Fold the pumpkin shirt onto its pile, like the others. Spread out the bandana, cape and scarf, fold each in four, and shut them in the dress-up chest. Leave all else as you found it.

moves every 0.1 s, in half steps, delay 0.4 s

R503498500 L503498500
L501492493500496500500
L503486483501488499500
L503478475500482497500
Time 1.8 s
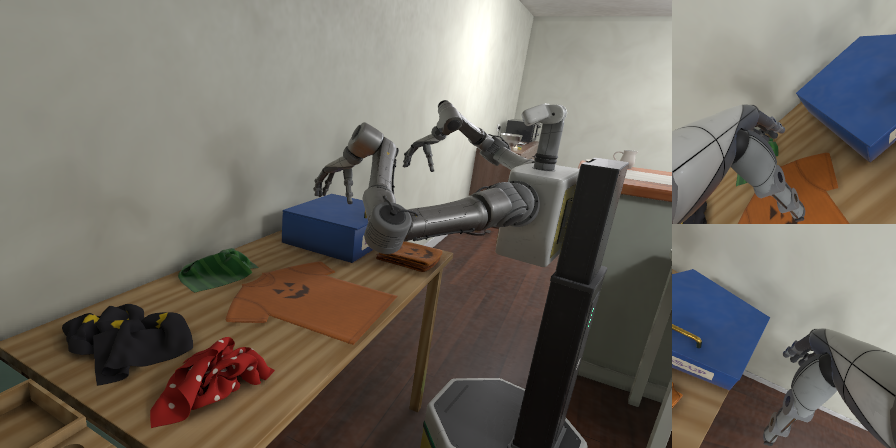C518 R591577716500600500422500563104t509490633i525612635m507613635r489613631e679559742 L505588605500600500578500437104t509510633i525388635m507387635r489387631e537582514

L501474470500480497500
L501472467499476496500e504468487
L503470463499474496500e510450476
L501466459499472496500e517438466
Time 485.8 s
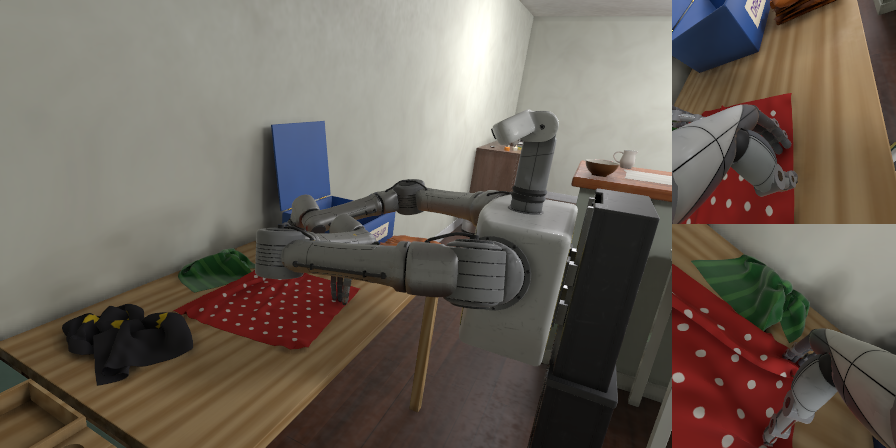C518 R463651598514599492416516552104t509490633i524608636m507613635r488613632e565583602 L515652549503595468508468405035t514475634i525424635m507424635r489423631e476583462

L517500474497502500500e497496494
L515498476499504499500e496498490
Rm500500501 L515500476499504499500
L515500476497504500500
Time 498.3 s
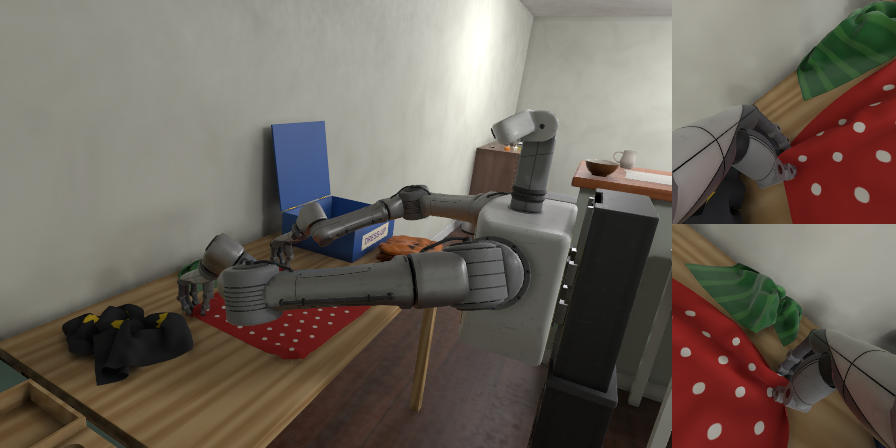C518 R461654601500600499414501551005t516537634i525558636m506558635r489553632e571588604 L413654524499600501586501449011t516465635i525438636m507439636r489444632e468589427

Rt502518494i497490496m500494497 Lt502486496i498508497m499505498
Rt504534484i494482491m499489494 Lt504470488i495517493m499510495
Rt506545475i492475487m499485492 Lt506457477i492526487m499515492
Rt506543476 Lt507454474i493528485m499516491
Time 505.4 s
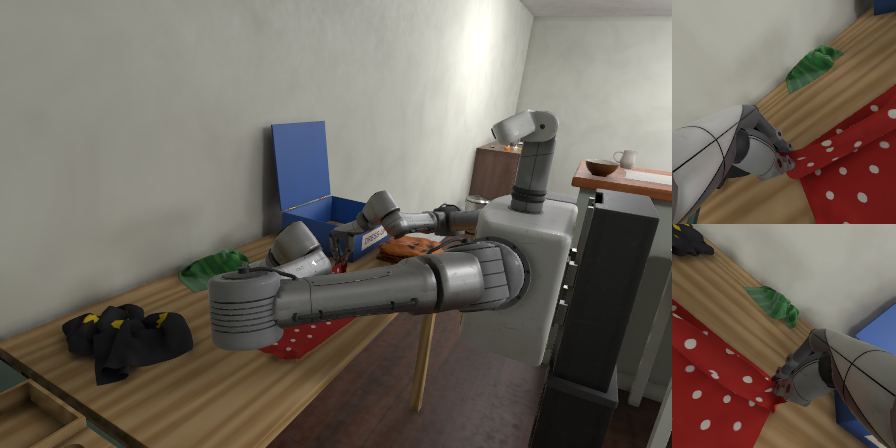C518 R509631573496600503411495546000t517542635i526552635m506552636r489551631e602604613 L459631495496600503582505443000t517457634i526445636m507448635r489449631e472575390

R463480520t506543476 L465480519t506457475
R472482517t506543476 L470482516t506457475
R479486513t506543476 L479486513500498503500t506457475
R487490507t506543476 L489490509t506457475
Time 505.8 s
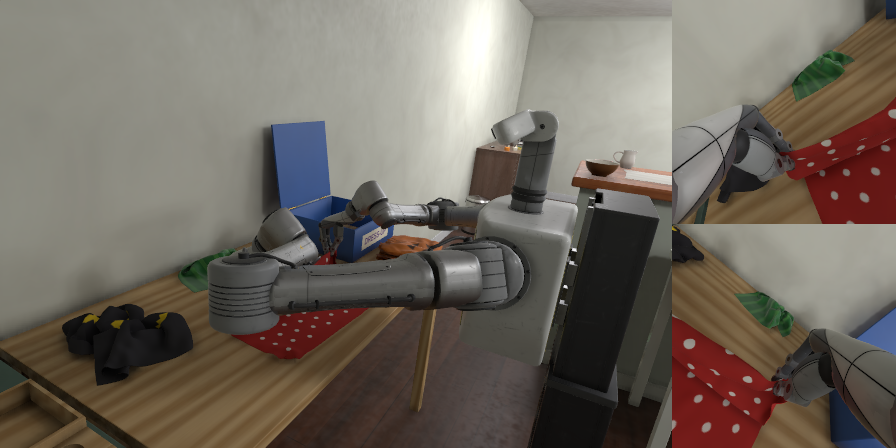C518 R500625578496600502412495547000t517542635i526552635m506552636r489551631e597600613 L450625500496600503582505444000t517457634i526445636m507448635r489449631e470571394

Rt506543476 Lt506457475
Rt506543476 Lt506457475
Rt506543476 Lt506457475
Rt506543476 Lt506457475
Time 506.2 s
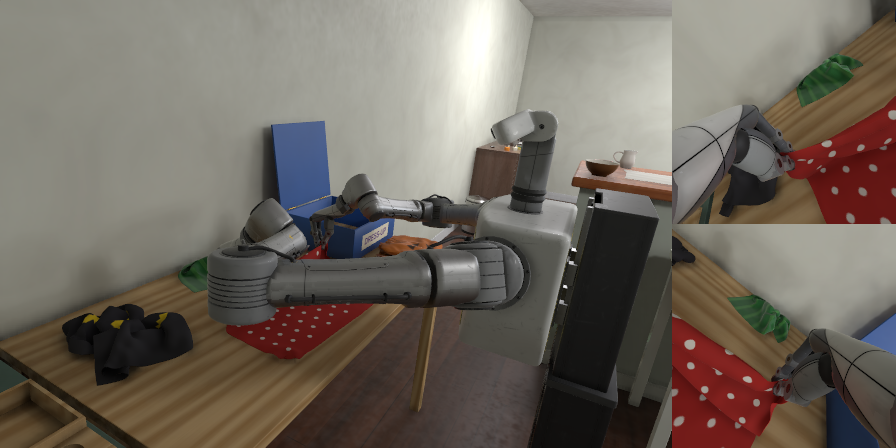C518 R493622582496600502412495547000t517542635i526552635m506552636r489551631e592597612 L443622504495600503583506444000t517457634i526445636m507448635r489449631e469570398

R506502497t506543476 L504502496t506457475
R513504493501500501500t506543476 L511506491t506457475
R518510487t506543476 L518510487t506457475
R523514483500500503500t506543476 L523514483t506457475
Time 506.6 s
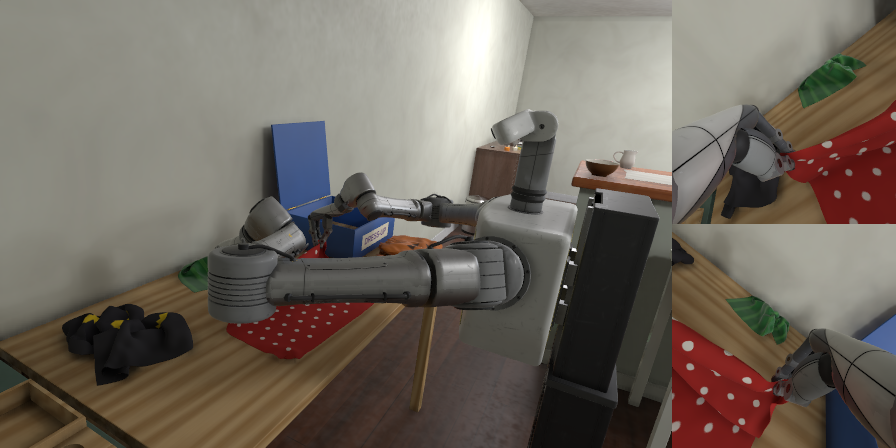C518 R492621582495600502412495547000t517542635i526552635m506552636r489551631e592597612 L443621505495600503583506444000t517457634i526445636m507448635r489449631e469570398

R528520480500500503500t506543476 L525520480501500501500t506457475
R531524480503500503500t506543476 L528524480t506457475
R531526480t506543476 L531528480501502501500t506457475
R530530481501498501500t506543476 L531530480t506457475e506514483
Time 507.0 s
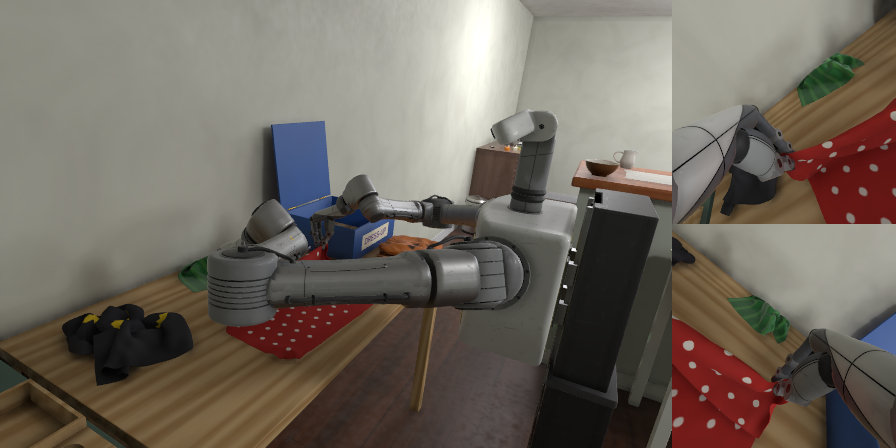C518 R494623581495600503412494547000t517542635i526552635m506552636r489551631e593598612 L445623503495600503583506444000t517457634i526445636m507448635r489449631e469571397

R530532481t506543476e523520500 L530532479501502501500t506457475
R530532481500498503500t506543476e523518497 L530532481t506457475
R528530480t506543476e524520496 L530530481501500501500t506457475
R530534481501498501500t506543476e524526496 L531534480501500501500t506457475
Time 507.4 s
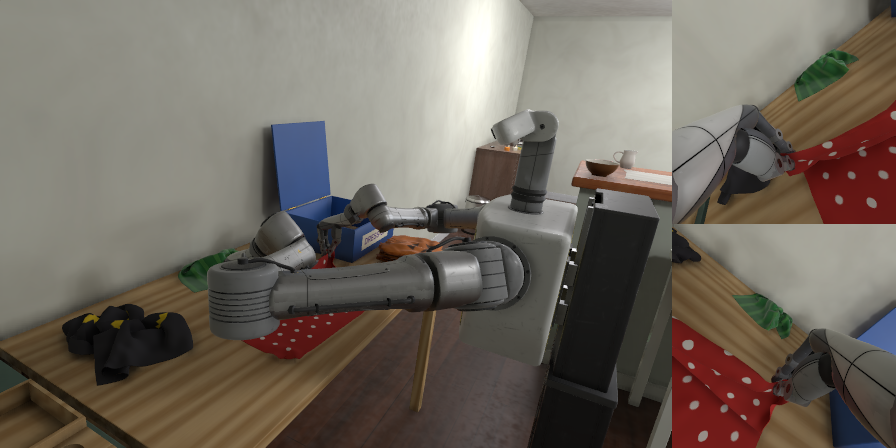C518 R500628577493600504412492547000t517542635i526552635m506552636r489551631e598603612 L450628499494600504582508444000t517457634i526445636m507448635r489449631e471574393

R528532483501498501500t506543476e521522496 L530532481501502501500t506457475
R530534481t506543476 L530532481501502501500t506457475
R528530480500500503500t506543476 L530530481500502503500t506457475
R530532481501498504500t506543476 L531532480500502503500t506457475
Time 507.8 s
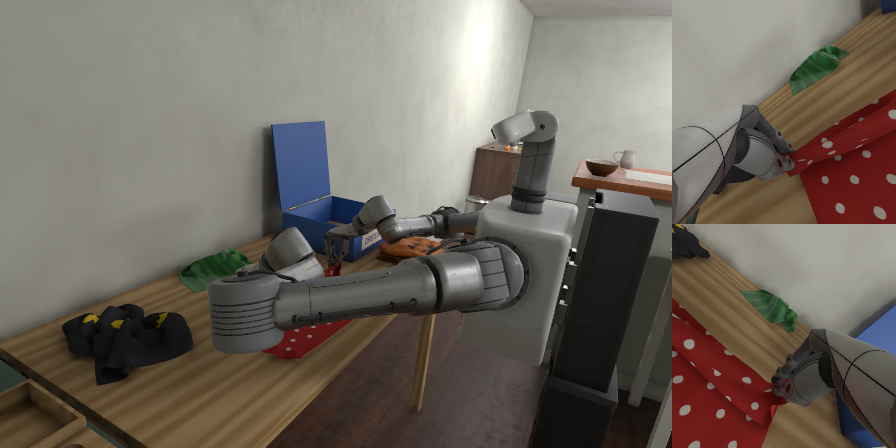C518 R506635573491599505412490546000t517542635i526552635m506552636r489551631e603607612 L456635495493600505582509444000t517457634i526445636m507448635r489449631e472578389

R528530483t506543476 L530530481503502503500t506457475
R528528483501498501500t506543476 L528526483t506457475
R524522484t506543476 L523522486t506457475
R518518490501500501500t506543476 L517518489t506457475
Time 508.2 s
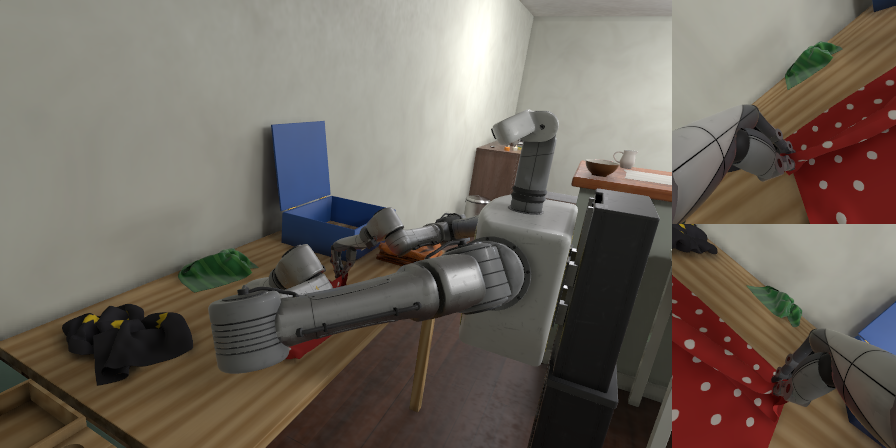C518 R511642570490599505411488545000t517542635i526552635m506552636r489551631e608612610 L462642492491599506581511443000t517457634i526445636m507448635r489449631e474583386

R511510494t506543476 L513512493501500501500t506457475
R507506496t506543476 Lt506457475
R503500497t506543476 Lt506457475
Rt506543476 Lt506457475
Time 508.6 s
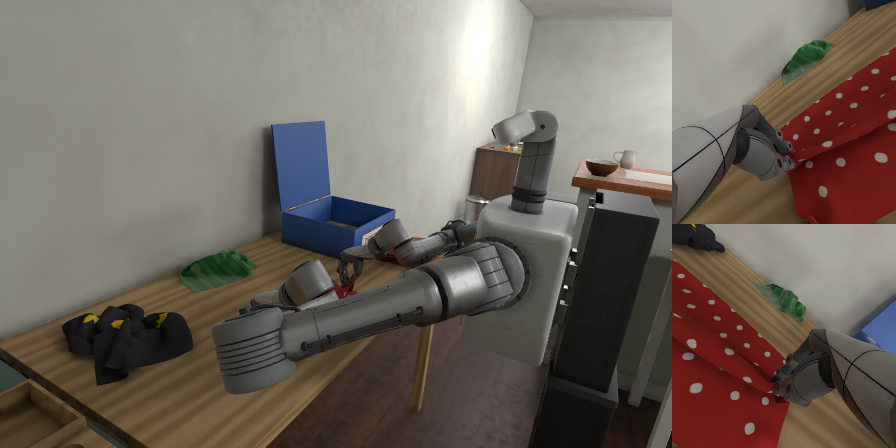C518 R517648566488599506411487544000t517542635i526552635m506552636r489551631e613617609 L467648488490599508581513442000t517457634i526445636m507448635r489449631e476588382

Rt506543476 Lt506457475
Rt505539479i493480489m500489493r500502500 Lt505462480i493523489m498509495r500498500
Rt501518491i497496497m501503497r500510501 Lt501482491i497506496m499496498r500488501
Rt498493499i500515501m502518500r500523502 Lt498508499i500487500m500483501r500482501
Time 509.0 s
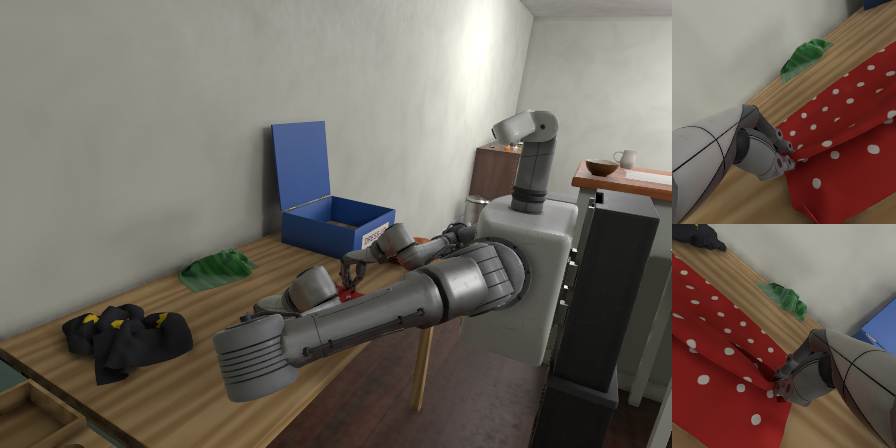C518 R518649565487599506411486544000t517542635i526552635m506552636r489551631e614619608 L469649487489599508581514442000t517457634i526445636m507448635r489449631e477590382

Rt497483500i500521501m502520500r500521501 L501498499t497518500i500481500m502479501r500482500
Rt496479502i499522500m501520501r500513499 Lt496522501i499479499m501480501r500490499
Rt498487501i499511499m500509500r500505499 Lt498513500i499488499m500490500r500492499
Rt499497500 Lt499503500i499497499m500497500
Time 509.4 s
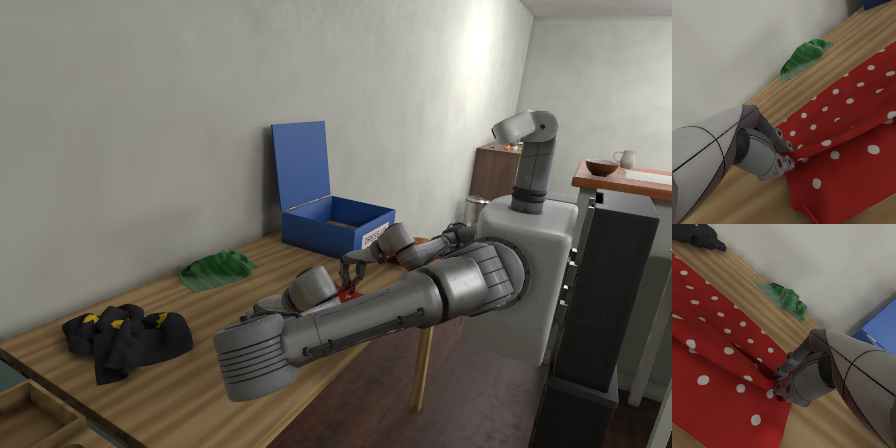C518 R518649566487599506411486544000t517543633i526556636m505555635r489557632e614619608 L469649487489599508581513442000t517456634i526443636m505445634r489442632e477590382

Ri500499500
Ri500499500
hold
hold
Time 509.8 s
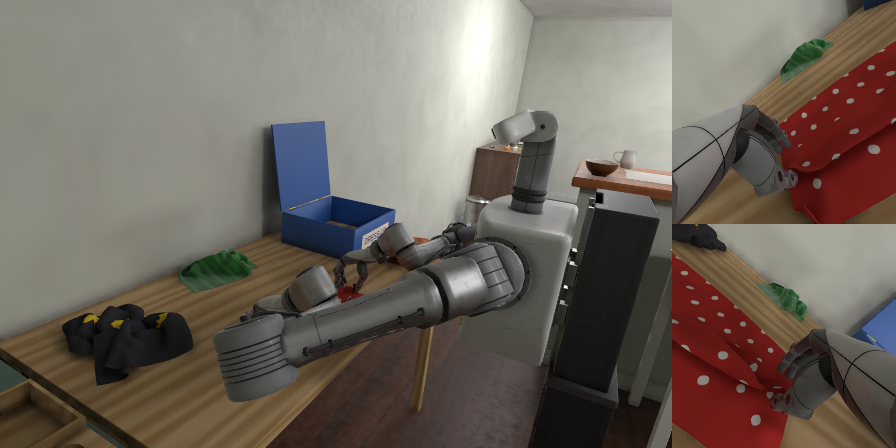C518 R518649566487599506411486544036t514525634i525577635m506576635r489575632e614619608 L469649487489599508580514442036t514475634i525423635m506423635r489426631e477590382

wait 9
R501486499t501503500i500497500m500497500r500495500 L501486499499500499500t501496500i500501500m500503500r500503500
R501474499499500499500t501505500i500496500m500495500r500494500 L503474500t501494500i500503500m500504500r500505500
R500464500497498494500i500496500m500495500 L501464501497502497500m500504500r500505500
R499460501496498493500t501504500i500496500m500496500e480464514 L500462503496502496500i500503500m500504500
R494464500496498493500t500508498i500496499m500498499r500497500 L500464506494502494500i500503500
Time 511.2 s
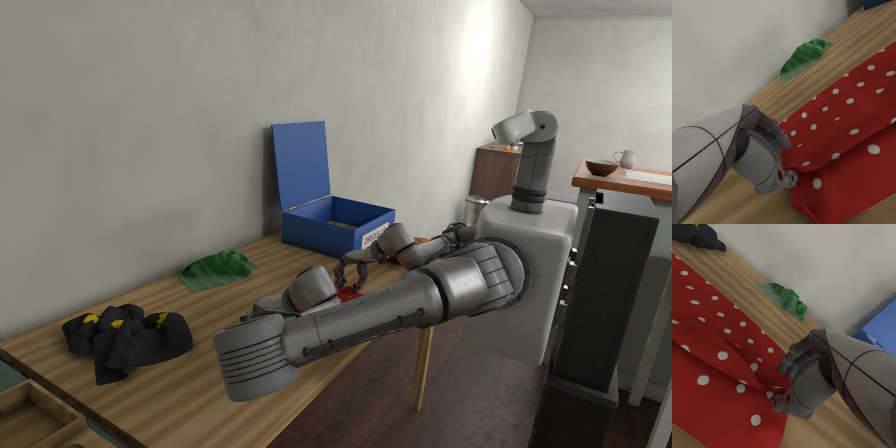C518 R518649566488599506411486544034t514526634i525575635m506576635r489576632e614619608 L469649487489599508581513442034t514474634i525424635m507424635r489424631e477590382

R490474496496496493500t500499500i501500500m500499500r500500499 L503472511494502494500r500501500
R479480485497494492500t500501500i500499500m500499500r500499500 L510480524494502494500i500503500
R469482475499494493500t500508498i499495499m500497499r500497500 L514484537494502494500t500495499i500501500m500501500r500504500
R463488469497494494500t500499500i500501500m501500500r500501500 L519488544494502494500t500499500i500499500r499500500e479496558
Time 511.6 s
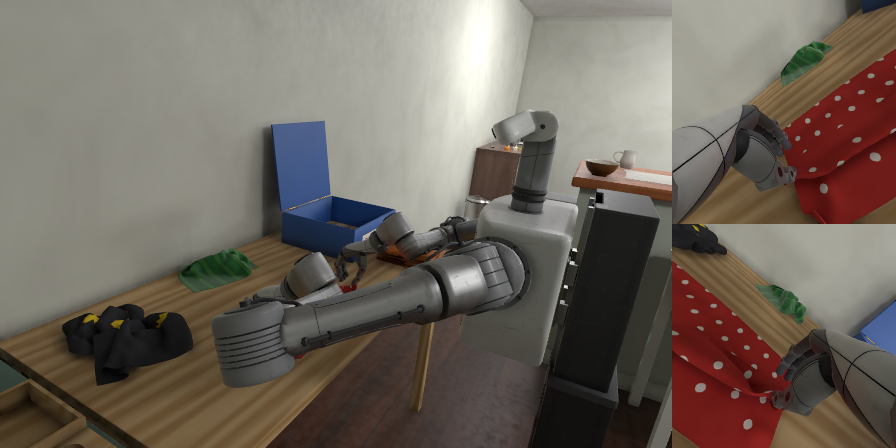C518 R518642566491600504410490543023t515531634i525570635m506570635r489570632e611614610 L469642488492600506580510441024t515469634i525427635m507429635r489430631e476585382

R463492466497494494500t500506499i500497500m500498500 L521492547497502494500m500499500r500499500e480494559
R467494468499496496500t499495502i501503501m500501501 L521494544497502497500t500495499i500503500m500501500e483498554
R474496475499498496500 L517496534497502497500t500501500i500500501m500500501e489506545
R484494485499498499500t499495501 L510496518t500501500i500499500e494504525
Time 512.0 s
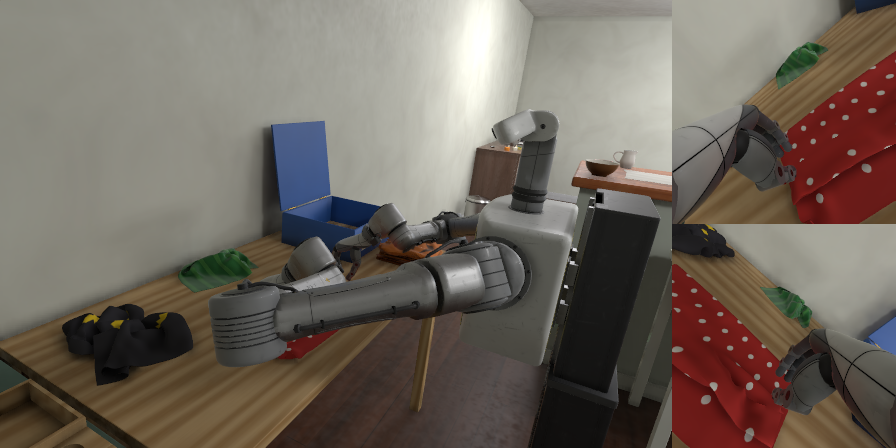C518 R513638562496600502408496540014t516537633i524566634m506568634r489567632e603610610 L471639493497600502580504440020t516466634i525430635m507431635r489432631e473582388

Rm500501500 L506498506t499504501i500500501
Li500501500
Lm500500499
R503500500t500498500i500501500m500502500r500502500 L503500500t500499500i500502500m500501500r500502500
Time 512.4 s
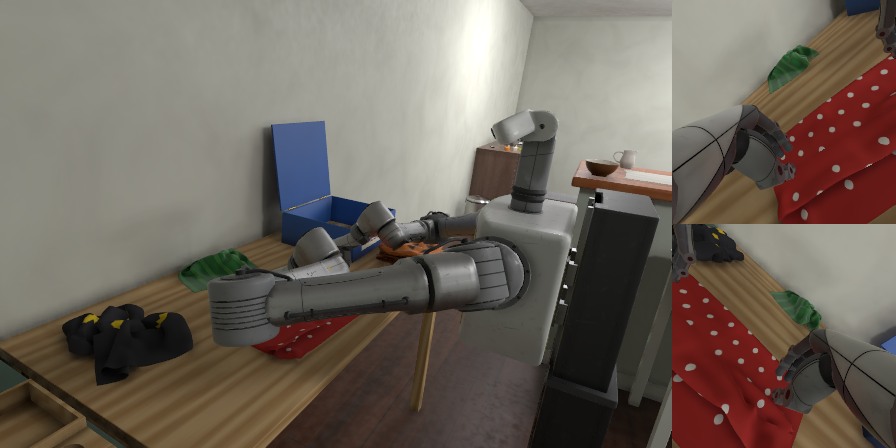C518 R506638556500600500407500537019t516533634i525569635m506568635r489570631e592610607 L474638502499600499579500439018t516465634i525430635m507431636r489430631e469581399

R507502504500502500500t499495500i500505500m500505500r500505500 L503504506i500502500m500501500
R511506508t499492500i500508500m500508500r500508500 L504508510m500501500r500501500
R517510511500504503500t498491500i500510500m500510500r500509500 L506512517501498501500t500499500
R520514514500506503500r500507500 L507514521503496503500
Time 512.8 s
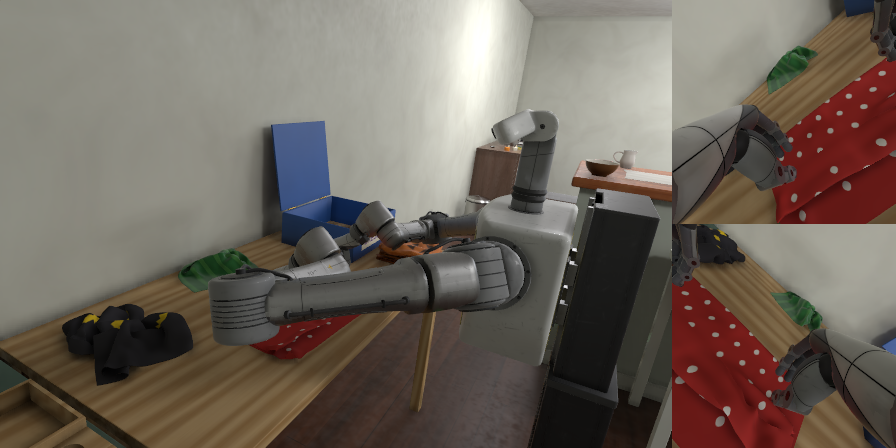C518 R506638556500600500407500537022t515532634i525570635m506569635r489570631e591610607 L474638502499600500579500439021t515468634i525431635m507431635r489430631e469581400

R521518515500506500500 L507518521503496503500
R520522514500506500500 L509522520503496503500
R517524511500506500500 L506524517504496504500
R514524508501506501500 L506524511
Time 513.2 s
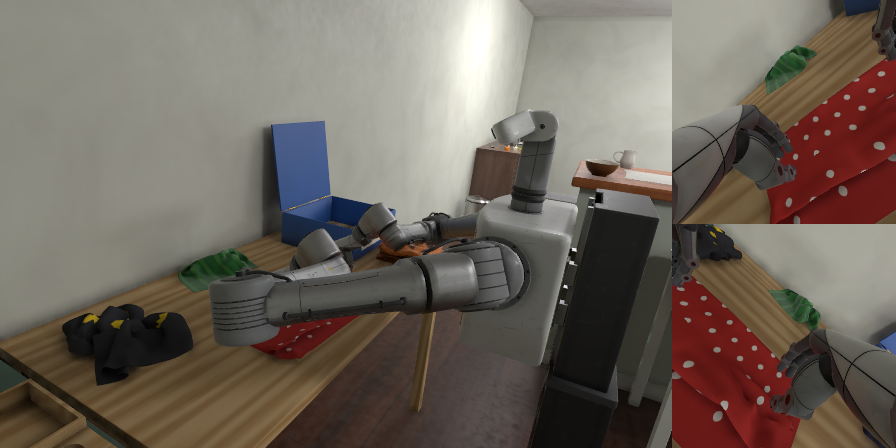C518 R508639558499600500408499539040t514523634i525579635m506579635r489579631e594611607 L475640505499600500579501439019t516467634i525432636m506432635r489432631e469583403

R510526504501506501500 L506524506503498503500
R504526501500504500500 L503524503501498501500
R501526499 L500524500500498500500
R500524500e503506497 L501522499
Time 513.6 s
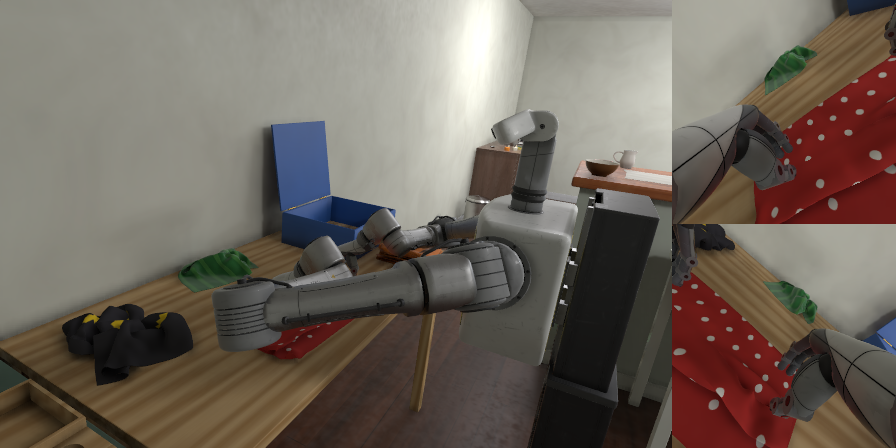C518 R512644561499600500410499543044t514521634i525581635m506581635r489582631e600614608 L476645509497600502581504442018t516467634i525432636m506432635r489431631e469589408

R501520499 L501516499
R501514499 L501512499e500500503
R501508499 L501506499499500499500e499496504
hold
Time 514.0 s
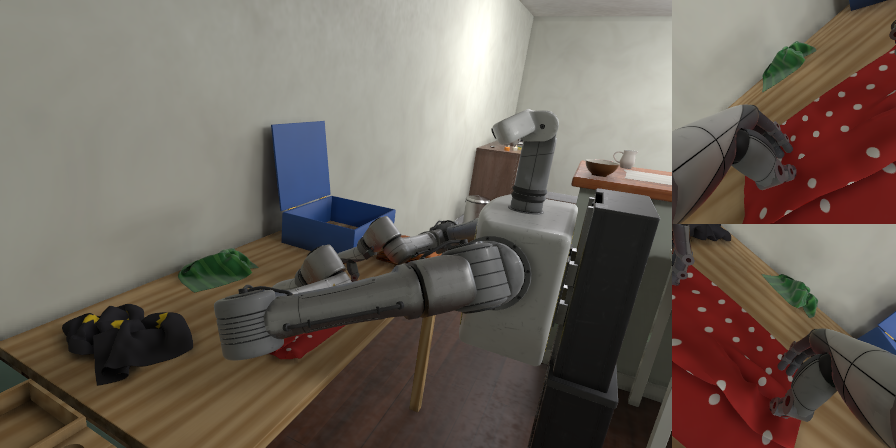C518 R512650561499600500411499545044t514521634i525581635m506581635r489582631e602617607 L476650510497600502582504443018t516467634i525432636m506432635r489431631e470594409

hold
hold
hold
hold
